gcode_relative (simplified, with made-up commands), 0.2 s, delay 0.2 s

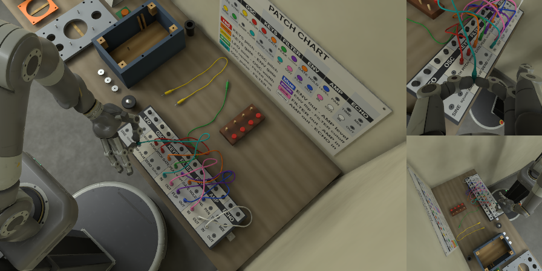R 403 -20 101, 12 -61 -78, -91 -38 16, 3, tips 0 -14 158, 30 104 173, 0 12 162, -30 94 177. Base. Camera 311 -425 1184, 23 22 -95, 66 -75 -2

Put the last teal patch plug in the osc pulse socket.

G91 G1 X0.5 Y1.2 Z-3.2 A7.9 B5.8 C0.9 S0.0
